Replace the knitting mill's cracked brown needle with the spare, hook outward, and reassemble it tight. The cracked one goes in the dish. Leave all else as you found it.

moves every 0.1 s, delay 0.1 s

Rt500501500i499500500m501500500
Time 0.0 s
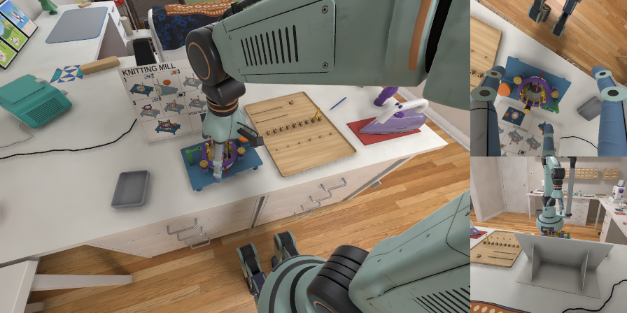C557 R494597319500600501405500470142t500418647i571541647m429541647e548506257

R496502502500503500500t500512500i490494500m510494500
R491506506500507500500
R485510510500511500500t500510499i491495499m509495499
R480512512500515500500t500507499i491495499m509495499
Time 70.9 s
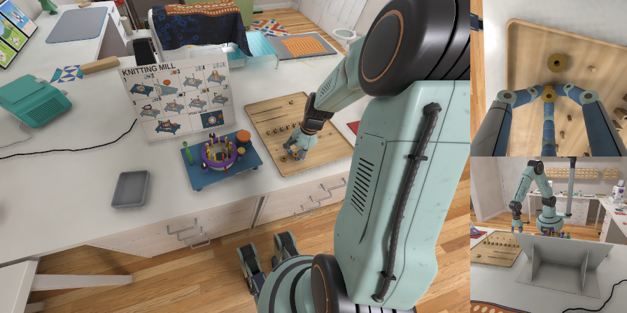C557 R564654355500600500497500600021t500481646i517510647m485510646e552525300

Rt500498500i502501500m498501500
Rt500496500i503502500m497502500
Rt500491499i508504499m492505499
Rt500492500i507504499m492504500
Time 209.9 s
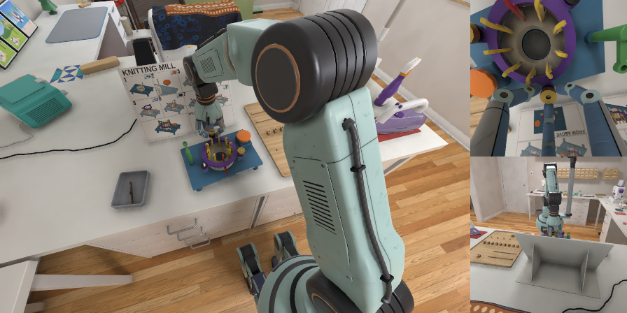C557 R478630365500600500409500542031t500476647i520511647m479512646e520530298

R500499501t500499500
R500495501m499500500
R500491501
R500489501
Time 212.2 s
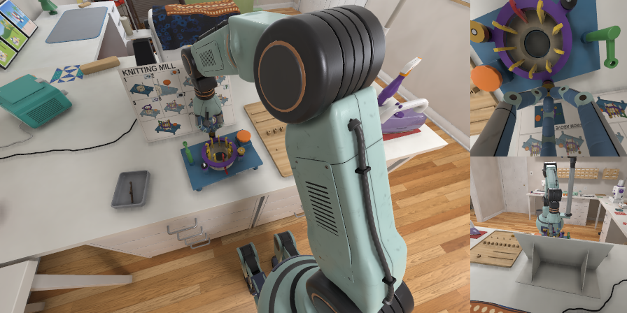C557 R478625365500600500409500542008t500488647i511506647m490506647e521529297

hold
R500505500
R500510500500504500500
R500509500500524500500
R500505500499546500500
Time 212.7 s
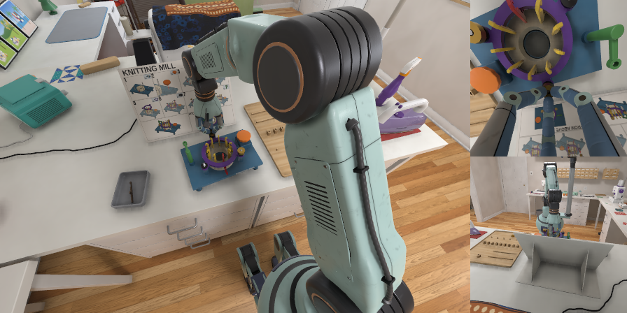C557 R477627365500600501412500548008t500488647i511506647m489506646e521530298

R500505501499556499500
R500505501500558499500
R500505500500557500500
R500505500500558500500i499501500
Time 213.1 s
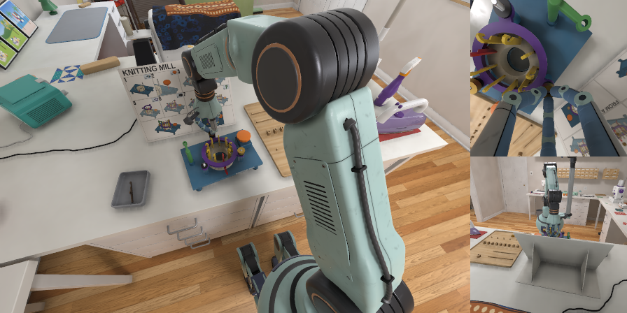C557 R477627365500600500475500597008t500488646i511506646m489506646e521530298

R500505500499559499500
R500505500499558499500
R500505500500558500500
R500505499500558500500
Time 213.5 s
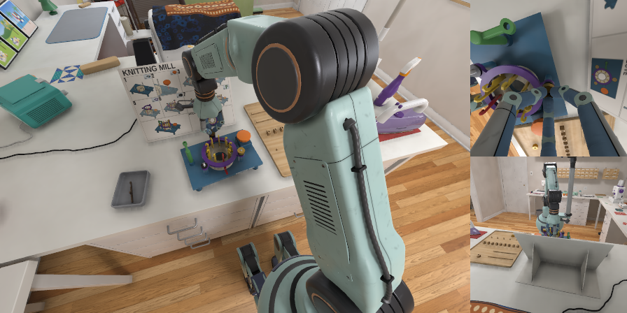C557 R477627365500600500558500581008t500488646i510506646m489506646e521530298

R500505499500558499500
R500505500499558499500m500500501
R500505500499558500500
R500505500500559500500i499501501
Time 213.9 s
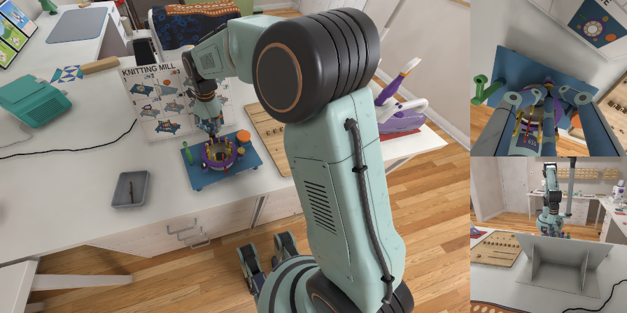C557 R478627365500600500600500509007t500489646i511506646m490506646e521530298

R499505500500559499500
R499504500500554499500
R499500500500533500500
R499496499500509500500i500502500m499499500
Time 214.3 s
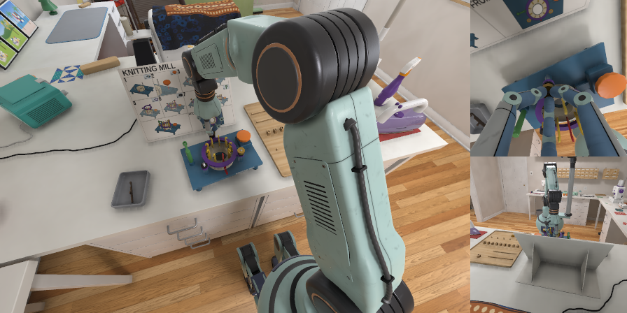C557 R478627365500600500576500435007t500488647i510505647m490507647e521530298

R500495500500478500500
R500497500500453501500i501500500
R500500500500443501500
R500500500500440500500i500499500
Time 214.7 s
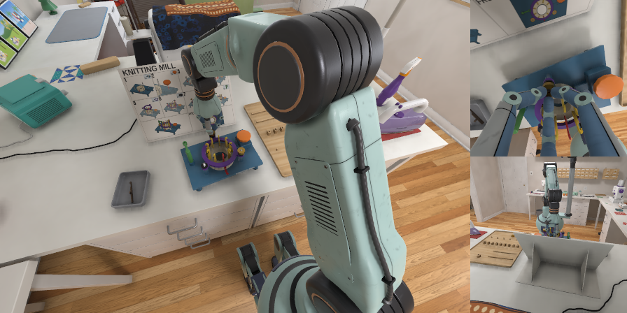C557 R478626365500600500596500472008t500488647i510507647m489506647e521529298

R500500500500440500500
R500500500500440500500
R500500500500441500500
R500500500500440500500
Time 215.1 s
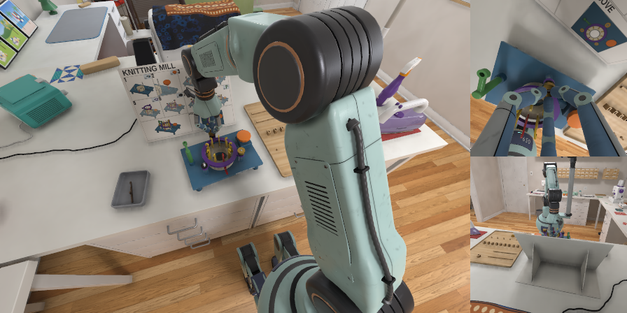C557 R478626365500600500582500558008t500488647i510506647m489506647e521530298

R500500500500441501500
R500500500500441501500
R500500500500441500500
R500500500500440500500
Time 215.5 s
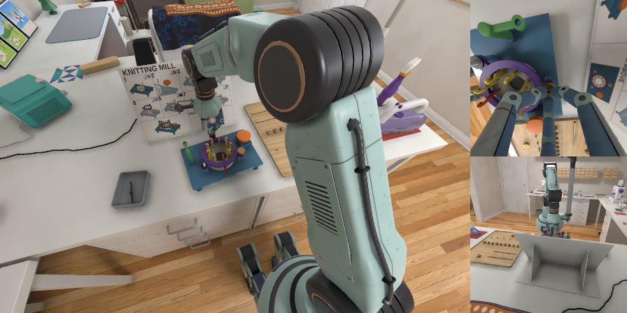C557 R478626365500600500506500600008t500488647i510506647m489506647e521530298

R500500500500441500500
R500500500500441500500
R500500500500440500500
R500500500500441500500
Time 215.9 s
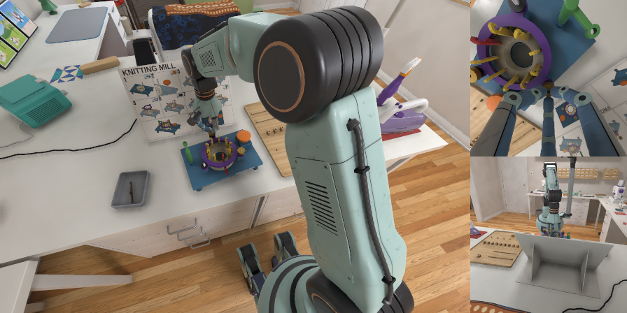C557 R478626365500600500426500567008t500488647i510506647m489506647e521530298

R500500500500441500500
R500500500500441500500
R500500500500441500500
R500500500500440500500
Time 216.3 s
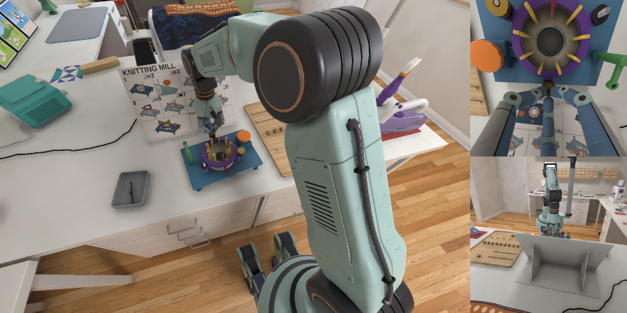C557 R478626365500600500401500484008t500488647i510506647m489506647e521530298

R500500500500441501500
R500500500500441501500
R500500500500440500500
R500500500500440500500
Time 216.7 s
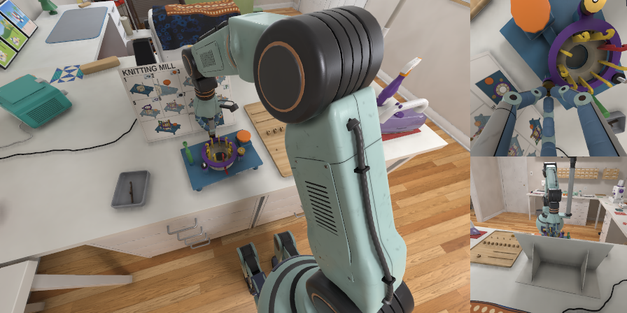C557 R478626365500600500450500413008t500488647i510506647m489506647e521530298

R500500500500441500500
R500501500500445500500
R500505500500465500500
R500509500500487501500
